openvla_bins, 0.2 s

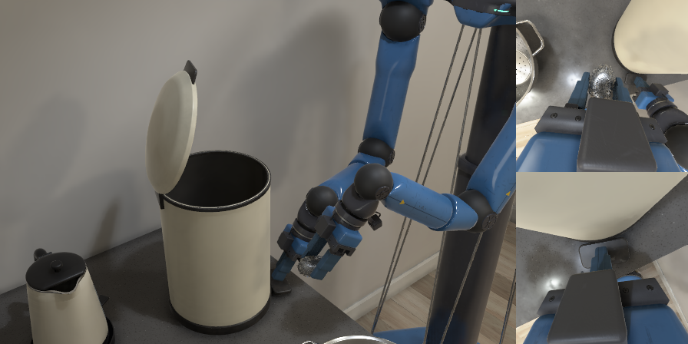R 53 257 1422, -45 84 30, -32 -47 83, 0. L 118 195 1199, -48 79 39, -28 -56 78, 45. Camera 968, -1 -87 -50

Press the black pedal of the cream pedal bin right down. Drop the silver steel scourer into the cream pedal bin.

128 128 128 128 128 128 0 123 93 112 127 124 143 112
